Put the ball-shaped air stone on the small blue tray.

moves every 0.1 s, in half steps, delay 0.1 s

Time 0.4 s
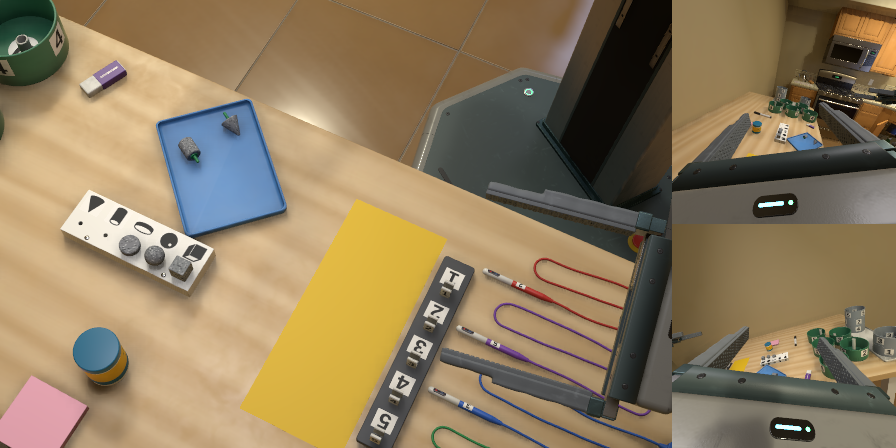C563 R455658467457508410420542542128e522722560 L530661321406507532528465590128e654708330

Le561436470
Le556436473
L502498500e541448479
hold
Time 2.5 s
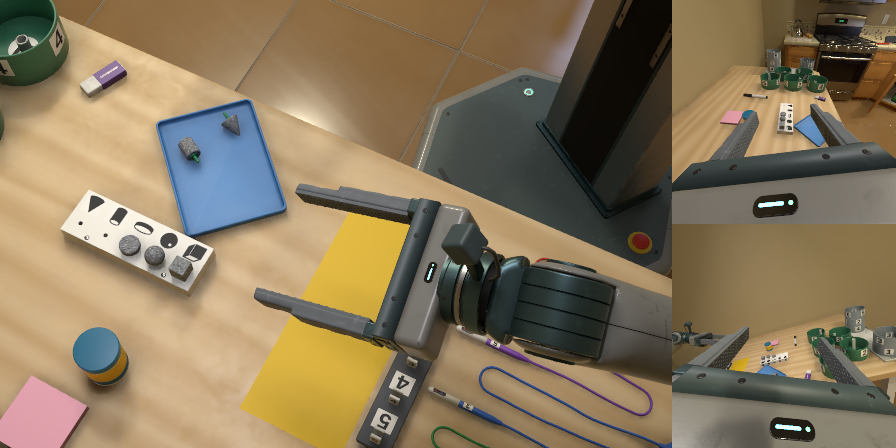C563 R455658467457508410420542542128e522721560 L487688340416538539535484592094e620695316

L405576545478508483500
L407580544480510483484
L409582544480510485500
L414586540480508485483
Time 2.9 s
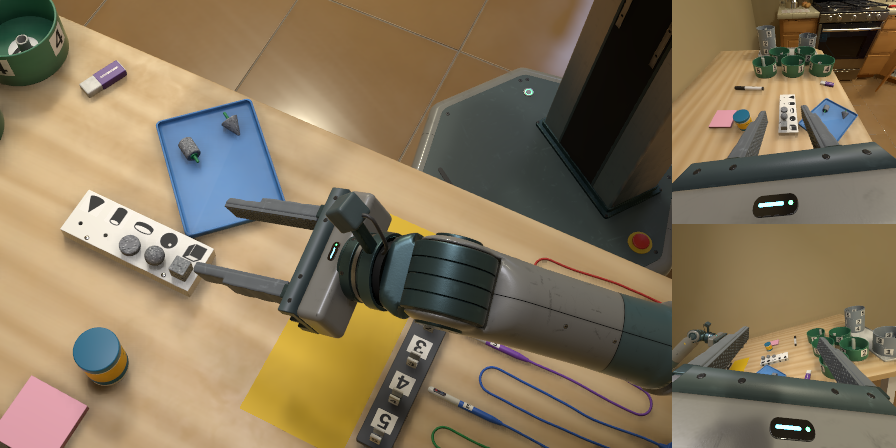C563 R455658468457508410420542542128e522721560 L470702347422550538539492592061e600697321

L424580536480506485500
L440572528484506488500
L459558521487504490500
L474546515491504493500
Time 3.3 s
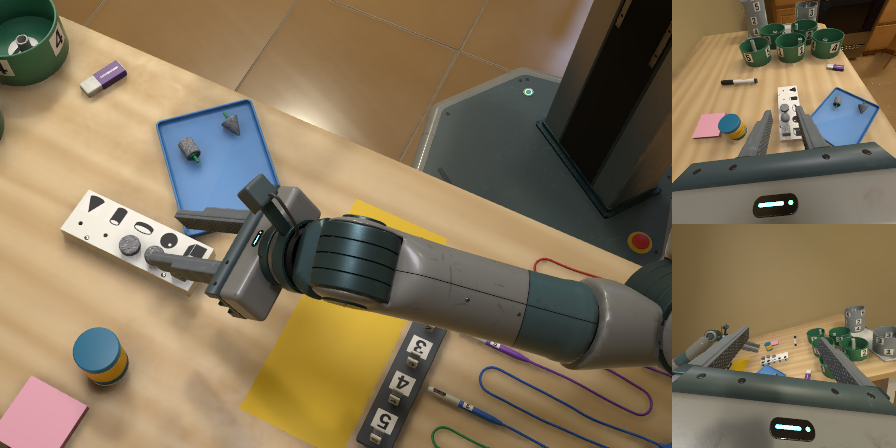C563 R455658468457508410420542542128e522721560 L457715353429560536543498590044e587697326

L487526508
hold
hold
hold
